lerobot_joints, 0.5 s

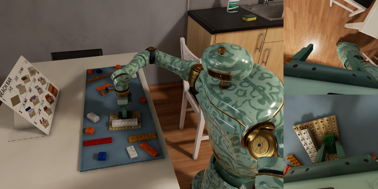R joints 121 63 -96 112 -121 110 25, 536 -308 37, 0 0 -100, -20 -98 0, 30. L joints 53 141 -23 126 163 -94 35, 351 433 194, 0 0 -100, 0 -100 0, 110. Torso joints 98. Base. Camera 657 637 792, -19 -81 -56, -97 26 -5
{"right_j1.pos": 121.2, "right_j2.pos": 62.9, "right_j3.pos": -95.9, "right_j4.pos": 112.0, "right_j5.pos": -121.1, "right_j6.pos": 109.6, "right_j7.pos": 24.9, "right_grip.pos": 28, "left_j1.pos": 52.6, "left_j2.pos": 141.2, "left_j3.pos": -23.2, "left_j4.pos": 125.7, "left_j5.pos": 163.0, "left_j6.pos": -94.0, "left_j7.pos": 35.0, "left_grip.pos": 100, "t1.pos": 97.8, "forward.pos": 0.0, "left.pos": 0.0, "turn_left.pos": 0.0}

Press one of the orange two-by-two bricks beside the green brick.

{"right_j1.pos": 121.8, "right_j2.pos": 63.2, "right_j3.pos": -95.8, "right_j4.pos": 112.2, "right_j5.pos": -120.9, "right_j6.pos": 110.5, "right_j7.pos": 24.8, "right_grip.pos": 40, "left_j1.pos": 52.6, "left_j2.pos": 141.2, "left_j3.pos": -23.2, "left_j4.pos": 125.7, "left_j5.pos": 163.0, "left_j6.pos": -94.0, "left_j7.pos": 35.0, "left_grip.pos": 100, "t1.pos": 97.8, "forward.pos": 0.0, "left.pos": 0.0, "turn_left.pos": 0.0}
